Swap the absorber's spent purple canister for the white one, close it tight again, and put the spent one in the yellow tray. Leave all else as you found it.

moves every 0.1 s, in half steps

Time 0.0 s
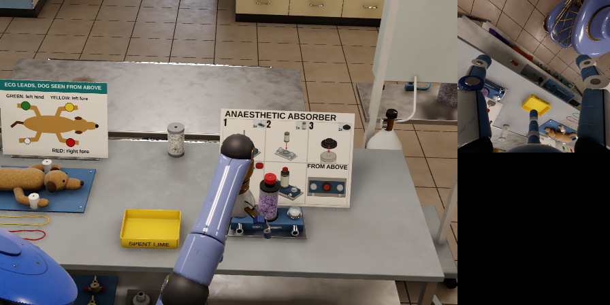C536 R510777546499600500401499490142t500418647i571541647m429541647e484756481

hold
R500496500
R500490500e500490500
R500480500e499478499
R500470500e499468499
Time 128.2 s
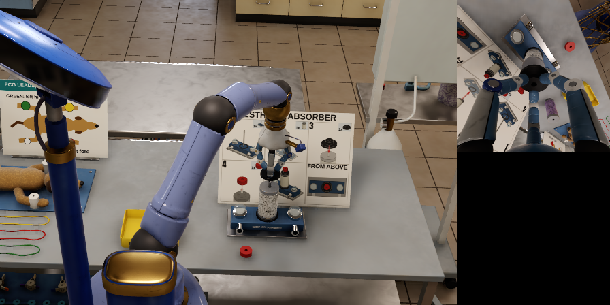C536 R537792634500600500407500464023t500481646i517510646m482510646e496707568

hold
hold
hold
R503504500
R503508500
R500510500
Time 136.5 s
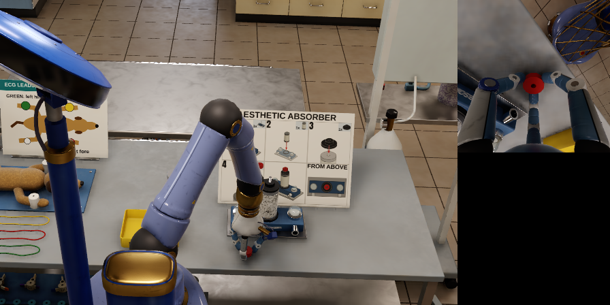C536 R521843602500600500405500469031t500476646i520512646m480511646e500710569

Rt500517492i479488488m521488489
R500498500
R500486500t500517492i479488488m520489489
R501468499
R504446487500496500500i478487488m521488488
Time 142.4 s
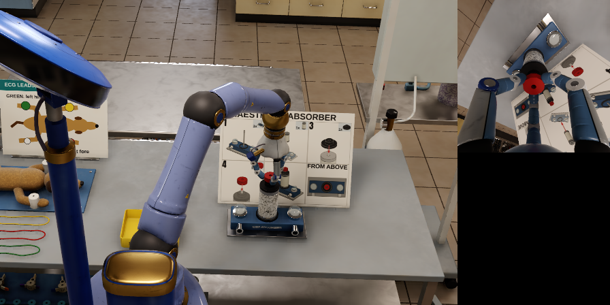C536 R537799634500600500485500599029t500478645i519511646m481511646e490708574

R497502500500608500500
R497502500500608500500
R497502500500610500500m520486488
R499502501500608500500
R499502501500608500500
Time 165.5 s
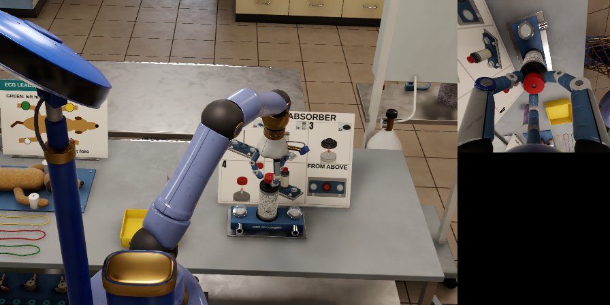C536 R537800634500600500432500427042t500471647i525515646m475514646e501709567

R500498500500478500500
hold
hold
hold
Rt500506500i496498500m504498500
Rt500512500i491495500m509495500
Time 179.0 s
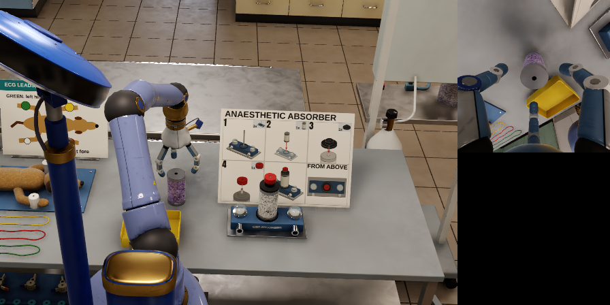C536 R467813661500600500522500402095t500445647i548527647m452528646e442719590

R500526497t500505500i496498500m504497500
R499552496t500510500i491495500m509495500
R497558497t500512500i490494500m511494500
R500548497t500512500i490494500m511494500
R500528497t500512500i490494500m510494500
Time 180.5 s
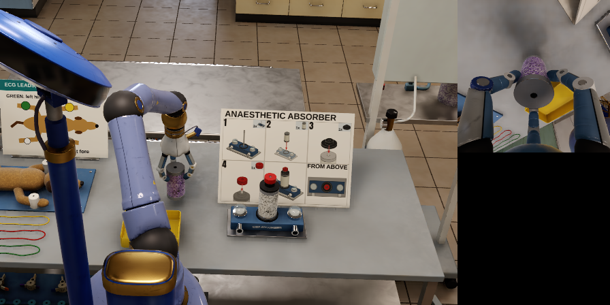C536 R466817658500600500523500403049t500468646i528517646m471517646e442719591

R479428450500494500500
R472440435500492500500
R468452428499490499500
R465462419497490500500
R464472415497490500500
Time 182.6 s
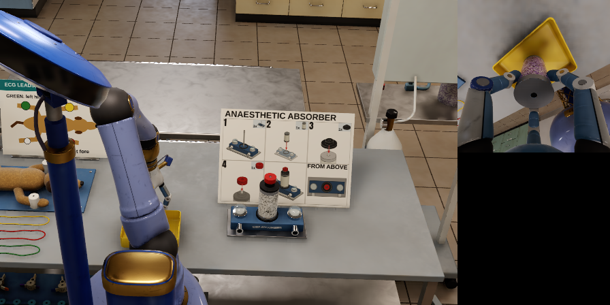C536 R450823621500600500539500408049t500468646i528516646m472517646e440701564

R501530499
R501512499
hold
hold
R500498500
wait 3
R500500500t500512496i485491495m516490494
R500502500t500502499i497498499m503498499
Rt500499500i501500500m499500500
Rt500499500i501501500m499501500
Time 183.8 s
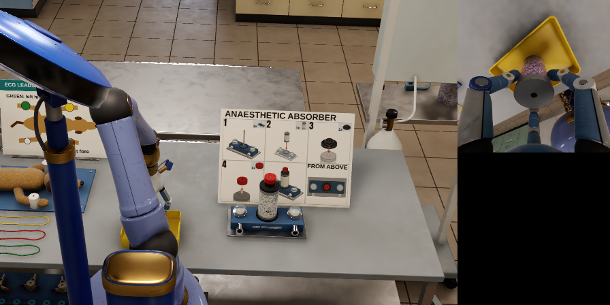C536 R450825621500600500540500408054t500466646i530517646m470518646e439703567

Rt500498500i501501500m499501500
Rt500498500i502501500m498501500
Rt500492500i507504500m493504500
Rt500487500i512507500m489506500
R500500500t500484500i514508500m486508500
hold
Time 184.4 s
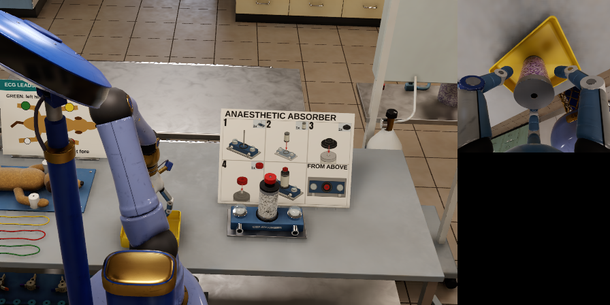C536 R450825621500600500540500408082t500451646i542524646m458524646e439703567

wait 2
Rt500499501
hold
Ri500500501m500500501
hold
R500494500
R500478500
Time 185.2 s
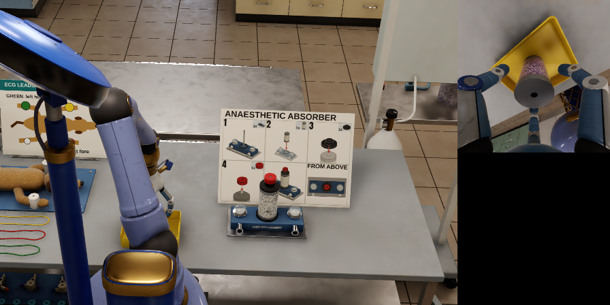C536 R450824621500600500540500408090t500447647i546526647m454527647e439703567

R500460500
R500448500
R500438497
R501428490
R503424477
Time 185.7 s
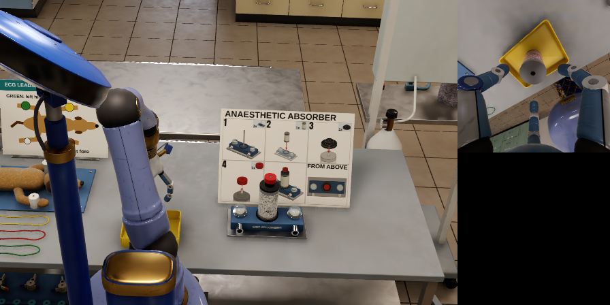C536 R450807619500600501540501408090t500447647i546526647m454527647e445697556

R506428460
R507438445
R510452434
R510466436
R507480451e553500454
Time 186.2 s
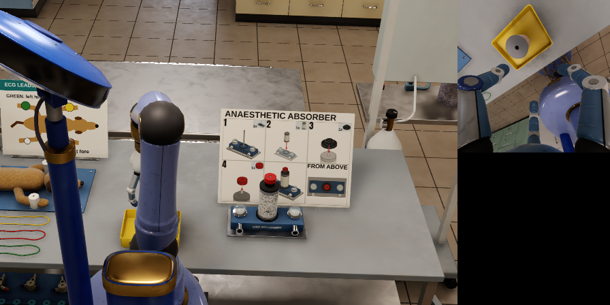C536 R452794604499600501540501408090t500447647i546526647m454527647e469692536

R504490468e512500469
R502496484e497498486
hold
hold
hold
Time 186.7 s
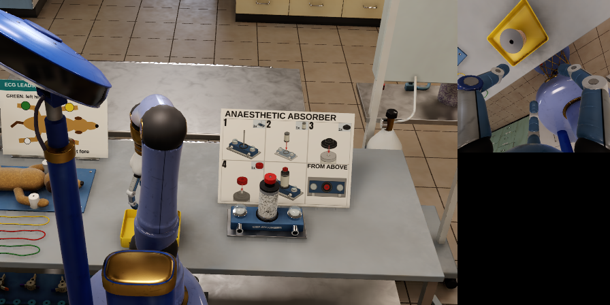C536 R453793601500600500540500408090t500447647i546526647m454527647e471691532

hold
hold
hold
hold
hold
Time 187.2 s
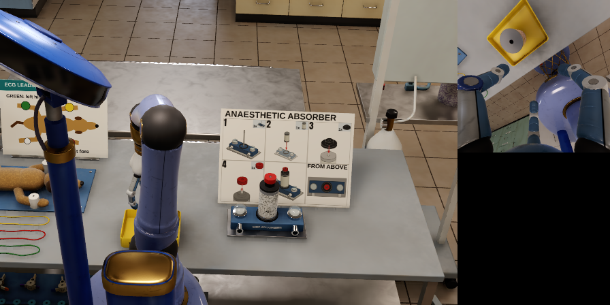C536 R453793601500600500540500408090t500447647i546526647m454527647e471691532

hold
hold
hold
hold
hold
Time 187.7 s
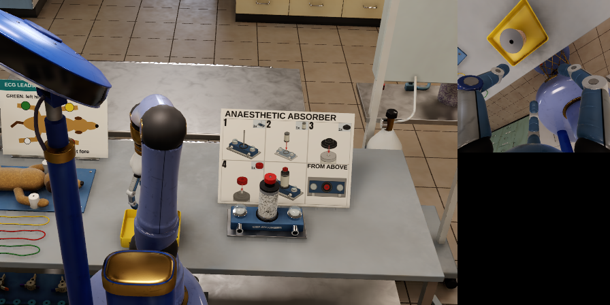C536 R453793601500600500540500408090t500447647i546526647m454527647e471691532

done
